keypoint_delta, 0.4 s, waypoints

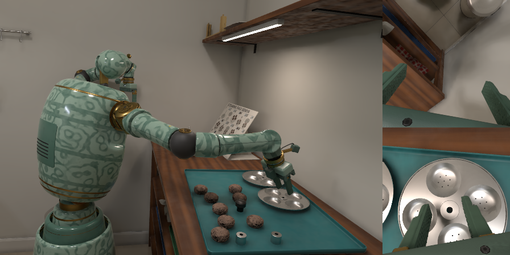R 365 393 963, 44 87 22, 45 0 -89, 44. L -363 209 1661, 0 100 0, -73 0 69, 110. Base. Camera 450, 1 19 98, 100 -6 0

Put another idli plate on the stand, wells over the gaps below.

R501505499502499500501499499 L500500500 B500500500
